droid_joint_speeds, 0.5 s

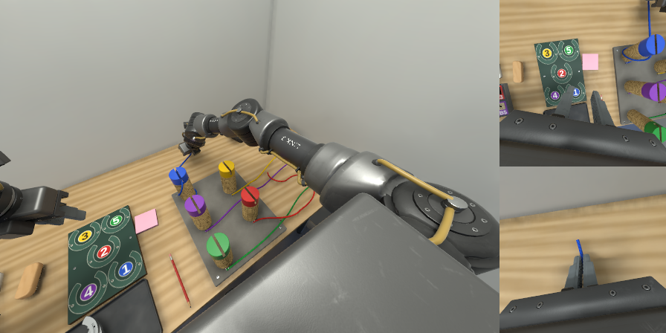R joints 85 4 -123 42 -32 -2 -51, 808 -126 851, 60 11 -79, 18 -98 0, 4. L joints 126 36 -111 130 -68 6 -14, 472 208 1077, 28 -9 -96, -30 -95 0, 32. Torso joints 734. Base. Camera 116 -42 1428, 56 -36 -74, -54 -84 0

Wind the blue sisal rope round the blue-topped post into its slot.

[-0.04, 0.00, 0.06, -0.04, -0.01, -0.02, -0.07, 1.00, 0.08, 0.20, -0.01, 0.00, -0.06, 0.12, -0.28, 0.71, -0.002, 0.000, 0.000, 0.000]
